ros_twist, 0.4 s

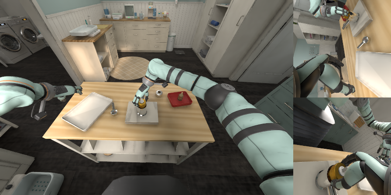R 510 22 926, 0 1 -100, -61 79 1, 45, tips 13 11 104, 17 69 105, 4 68 105. L 491 362 1002, 42 38 -82, -66 75 1, 59, tips 13 -4 104, 18 -75 106, 3 -75 105. Camera 154 1 1352, 68 -1 -73, -1 -100 0

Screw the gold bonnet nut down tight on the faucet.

right_twist: {linear: {x: 0.000, y: -0.001, z: -0.001}, angular: {x: -0.01, y: -0.02, z: -1.47}}
right_gripper: {position: 0.028}
right_thumb: {thumb_x: 0.002, thumb_y: 0.021, thumb_z: -0.004}
right_index: {index_x: 0.000, index_y: -0.019, index_z: -0.002}
right_middle: {middle_x: 0.000, middle_y: -0.002, middle_z: -0.002}
left_twist: {linear: {x: -0.001, y: 0.000, z: 0.001}, angular: {x: 0.00, y: 0.00, z: 0.00}}
left_gripper: {position: 0.060}
left_thumb: {thumb_x: 0.000, thumb_y: 0.000, thumb_z: 0.000}
left_index: {index_x: 0.000, index_y: 0.000, index_z: 0.000}
left_middle: {middle_x: 0.000, middle_y: 0.000, middle_z: 0.000}
